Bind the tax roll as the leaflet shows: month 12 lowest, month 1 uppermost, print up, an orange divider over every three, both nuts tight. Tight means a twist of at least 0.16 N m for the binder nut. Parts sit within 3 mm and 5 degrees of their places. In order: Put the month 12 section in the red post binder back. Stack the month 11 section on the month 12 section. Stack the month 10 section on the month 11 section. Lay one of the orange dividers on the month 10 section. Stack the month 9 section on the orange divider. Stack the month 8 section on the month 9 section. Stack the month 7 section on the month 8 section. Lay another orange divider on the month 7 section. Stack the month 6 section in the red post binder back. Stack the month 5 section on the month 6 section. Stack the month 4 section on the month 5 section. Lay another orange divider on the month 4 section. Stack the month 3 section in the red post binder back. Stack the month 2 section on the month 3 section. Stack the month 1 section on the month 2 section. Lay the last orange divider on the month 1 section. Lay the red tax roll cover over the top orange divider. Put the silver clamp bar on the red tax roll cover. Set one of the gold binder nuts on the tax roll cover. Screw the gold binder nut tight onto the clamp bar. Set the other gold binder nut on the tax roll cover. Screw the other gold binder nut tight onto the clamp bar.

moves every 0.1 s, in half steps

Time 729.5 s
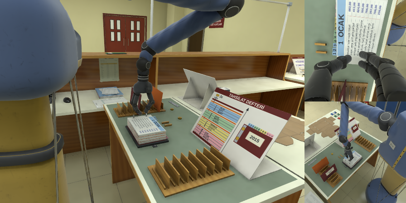C519 R490598504499600500408499461019t500478676i515520678m485520678e576461466

R524436553499500503500
R533450577497500504500
R540458592497502504500
R542460595497502504500
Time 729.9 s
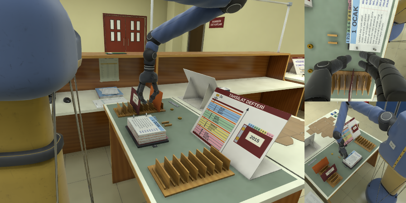C519 R497588520496600498408496462019t500478676i515520678m485520678e577457463

R542462591498500505500
R539460590498500505500
R539462590500500504500e495490522
R536464596500500504500
